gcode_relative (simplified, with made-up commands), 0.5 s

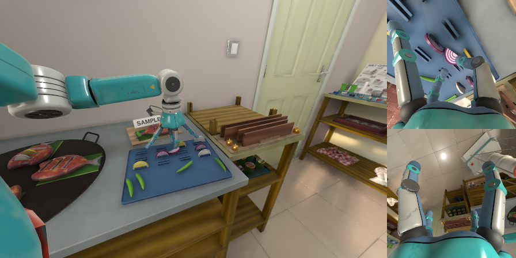R 301 -379 424, 0 0 -100, 0 100 0, 126, tips 0 -73 123, 72 0 123, 0 72 123, -72 0 123. L 438 398 51, 1 2 -100, 45 89 3, 23, tips 0 18 123, 92 0 113, 0 -18 123, -91 0 113. Base. Head 40 27. Camera 146 59 333, 68 57 -45, 64 -77 0

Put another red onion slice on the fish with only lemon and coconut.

T2 G91 G1 X-0.3 Y0.5 Z-26.0 A0.0 B0.0 C0.0 S32.7
